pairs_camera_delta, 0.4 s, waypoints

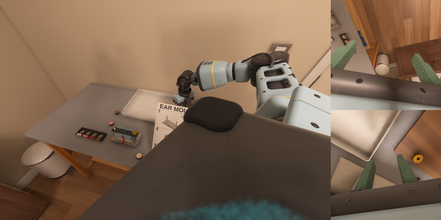R 101 -1 756, 0 72 70, 85 -36 37, 43. L -430 56 158, 0 72 69, -68 51 -53, 110. Base. Head -47 44. Camera 1430, 0 -72 -69

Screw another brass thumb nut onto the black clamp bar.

R: position x=+97 y=+16 z=+17 rotation rx=+0.1 ry=-16.4 rz=-16.2 | L: position x=+0 y=+0 z=+0 | head pan=+0.1 tilt=+0.0
